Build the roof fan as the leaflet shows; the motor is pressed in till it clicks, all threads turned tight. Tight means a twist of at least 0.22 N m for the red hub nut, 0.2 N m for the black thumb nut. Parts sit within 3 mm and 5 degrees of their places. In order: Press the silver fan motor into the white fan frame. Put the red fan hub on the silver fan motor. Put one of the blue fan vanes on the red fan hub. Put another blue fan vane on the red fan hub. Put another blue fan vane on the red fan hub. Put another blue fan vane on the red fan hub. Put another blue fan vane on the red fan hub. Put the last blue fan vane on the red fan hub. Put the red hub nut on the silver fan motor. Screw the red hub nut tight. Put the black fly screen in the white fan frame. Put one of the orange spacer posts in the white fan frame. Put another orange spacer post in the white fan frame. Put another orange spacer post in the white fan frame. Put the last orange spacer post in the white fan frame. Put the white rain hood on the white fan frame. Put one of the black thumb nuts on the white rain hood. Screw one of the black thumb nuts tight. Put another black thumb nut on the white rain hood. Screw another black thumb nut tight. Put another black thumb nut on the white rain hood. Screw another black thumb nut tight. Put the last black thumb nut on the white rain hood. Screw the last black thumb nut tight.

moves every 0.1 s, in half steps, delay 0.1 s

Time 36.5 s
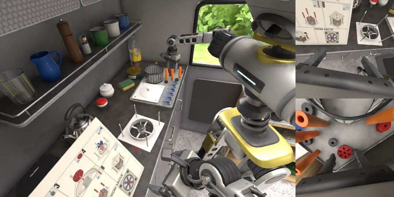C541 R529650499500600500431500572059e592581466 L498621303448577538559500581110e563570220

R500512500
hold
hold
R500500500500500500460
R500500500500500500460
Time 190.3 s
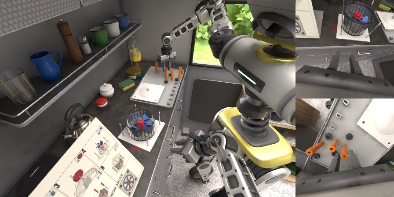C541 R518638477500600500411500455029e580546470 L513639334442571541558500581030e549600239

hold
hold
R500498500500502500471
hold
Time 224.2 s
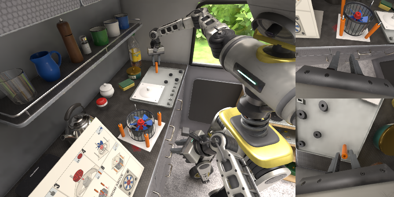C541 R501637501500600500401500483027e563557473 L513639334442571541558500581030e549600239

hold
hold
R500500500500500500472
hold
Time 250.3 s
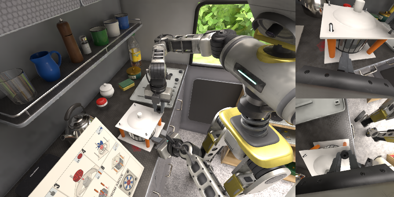C541 R500628375499600500594500466022e511577446 L491651352439550561571501571000e545609251

R498512500
R498512500
R498504500
hold
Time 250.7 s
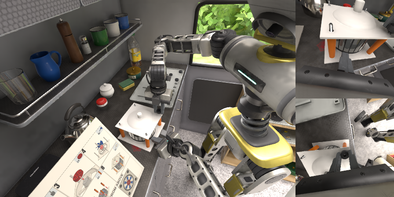C541 R500630375500600500594500466022e511578446 L491651352439550561571501571000e545609251

hold
R498502500500546500500
R498502500500592500500
R498502500500608500500
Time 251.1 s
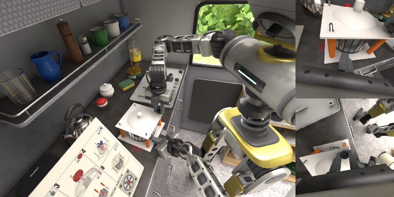C541 R500630375500600500584500446022e511578446 L491651352439550561571501571000e545609251

R498502500500610500500e500504498
R498502500500610500500
R498502500500610500500
R498502498500610500500
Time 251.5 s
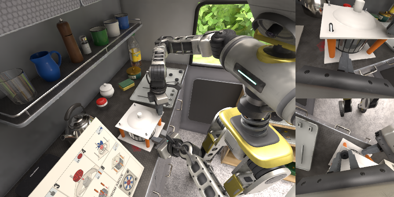C541 R500630375500600500517500402022e511580446 L491651352439550561571501571000e545609251

R498502498500610500500
R498502498500610500500 L501524494
R498502498500610500500
R498502498498610500500
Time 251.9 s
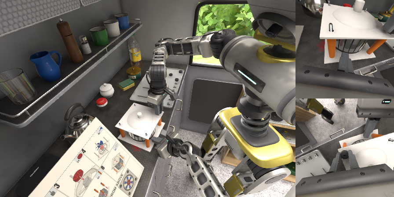C541 R500630375500600500439500421022e512582445 L490651352439550561571501571000e545609251

R498502498498612500500e502502500
R498502498500612500500
R498502498498610500500
R498502498498610500500
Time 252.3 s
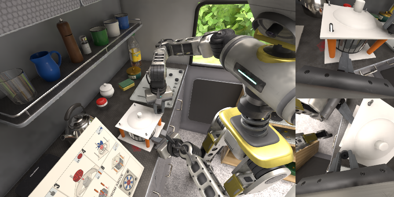C541 R500630375500600500400500492022e512584445 L490651352439550561571501571000e545609251

R498502498500610500500
R498502498500610500500
R496502498498610500500
R496502498500610500500
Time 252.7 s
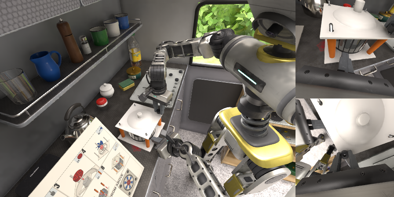C541 R500630375500600500426500567022e513586445 L490651352439550561571501571000e545609251

R496502498500610500500
R496502498500610500500
R496502498500610502500
R496502498500612502500e502506500
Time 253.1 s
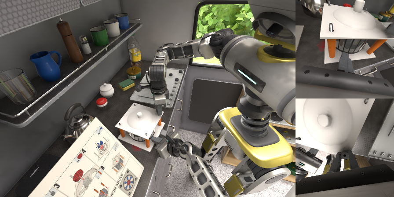C541 R500630375500600500499500600022e514590444 L490651352439550561571501571000e545609251

R496502498500612500500e498494502
R496502498500610500500e498492502
R496502500500610502500
R496502500500610500500
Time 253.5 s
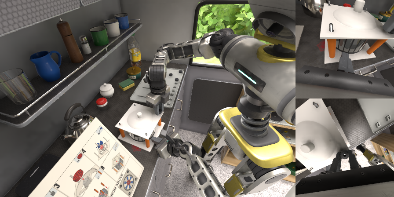C541 R500630375500600500573500568022e514589444 L490651352439550561571501571000e545609251

R496502500500604500500
R496502500500564500500
R496502500500522500500
hold
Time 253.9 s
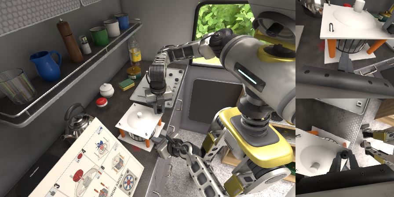C541 R500630375500600500599500515022e515592443 L490651352439550561571501571000e545609251

hold
R496502500500500500512
hold
hold
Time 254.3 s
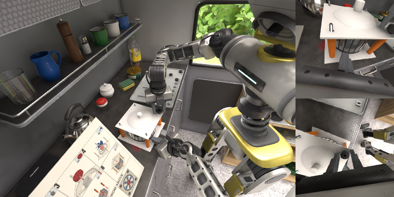C541 R499630375500600500599500515034e515592443 L490651352439550561571501571000e545609251

hold
R500500500500492500500
R500500500500454500500
R498500500500412500500
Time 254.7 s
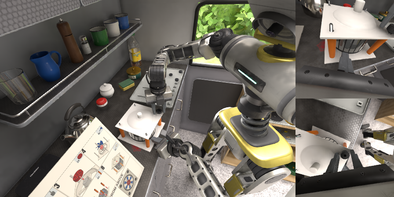C541 R500630375500600500598500521034e515592443 L490651352439550561571501571000e545609251

R498500500500392500500
R500500502500388500500e495480506
R500500502500388500500
R498500502500388500500
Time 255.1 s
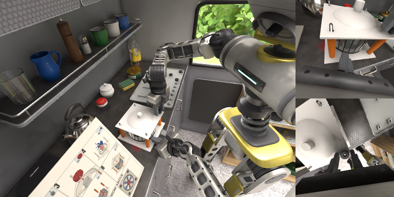C541 R500630375500600500553500585034e514589444 L490651352439550561571501571000e545609251

R498500500500388500500
R498500500500390500500
R500502500500390500500
R498502500500388500500
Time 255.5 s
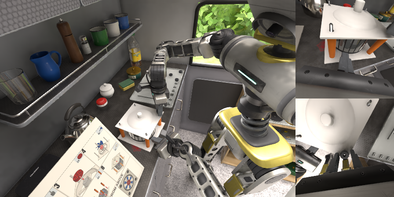C541 R500630375500600500473500596034e513586445 L490651352439550561571501571000e545609251

R498502500502388500500
R498500500502388500500e494484500
R498500498500388500500
R498502500500388500500
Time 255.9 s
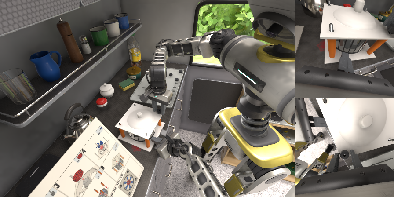C541 R500630375500600500410500544034e512584445 L490651352439550561571501571000e545609251

R498502500500388500500
R498500500500390500500
R498500500500390500500
R498500500500388500500
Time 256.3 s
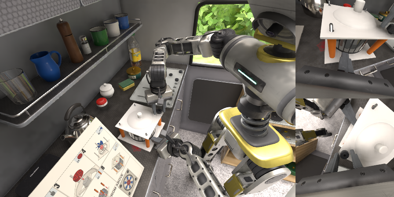C541 R500630375500600500407500463034e512582446 L490651352439550561571501571000e545609251

R498502500500388500500
R500502500502388500500
R500500500502388500500e494484500
R498500500500388500500
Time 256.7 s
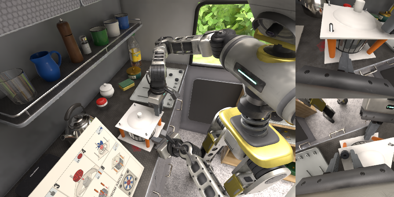C541 R500630375500600500466500406034e511580446 L490651352439550561571501571000e545609251

R498502500500388500500
R498502500500388498500
R498500500500388500500
R498500500500396500500
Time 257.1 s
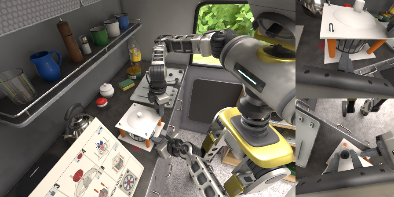C541 R500630375500600500548500412034e511578446 L490651352439550561571501571000e545609251

R498502500500436500500
R498502500500478500500
hold
hold
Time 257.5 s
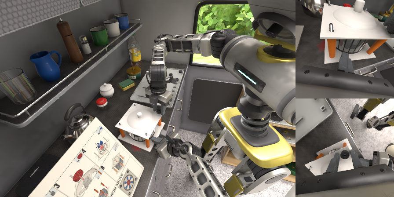C541 R500630375499600500578501437034e511577446 L490651352439550561571501571000e545609251

R498500500500500498465
hold
hold
hold
R498500500500526500500
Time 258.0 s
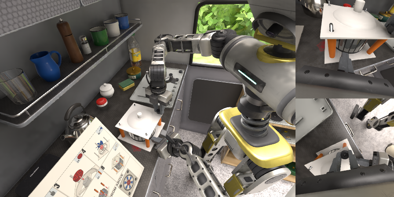C541 R500630375500600500578500437023e511577446 L490651352439550561571501571000e545609251

R498502500500570500500
R498502500500600500500
R498502500500610500500
R498502500500612500500e500500500
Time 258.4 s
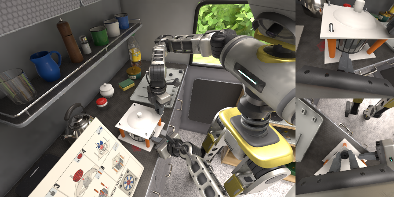C541 R500630375500600500543500410023e511578446 L490651352439550561571501571000e545609251

R498502500500612500500
R498502500500612500500
R498502500500612500500
R498502500500612500500
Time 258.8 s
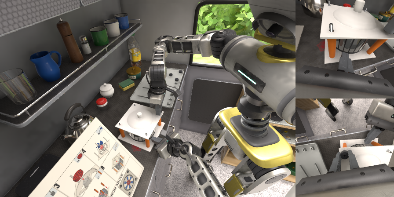C541 R500630375500600500462500408023e511579446 L490651352439550561571501571000e545609251

R498500500500612500500
R498500500500612500500
R498502500500612500500
R498502500500612500500
